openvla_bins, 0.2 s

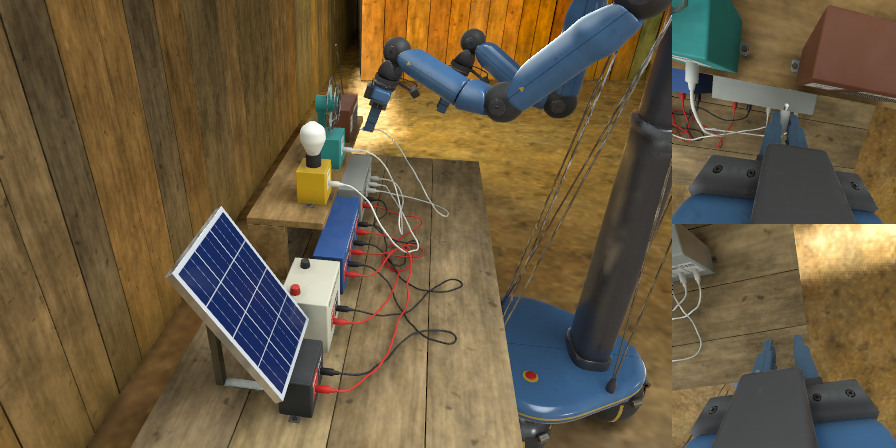R 349 -385 1723, -32 78 53, 16 -51 85, 28. L 99 -285 1519, -29 79 53, 17 -51 85, 12. Base. Camera 769, -1 -86 -51

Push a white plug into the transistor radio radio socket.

128 128 128 128 128 128 76 126 128 128 128 128 128 1 128 128 128
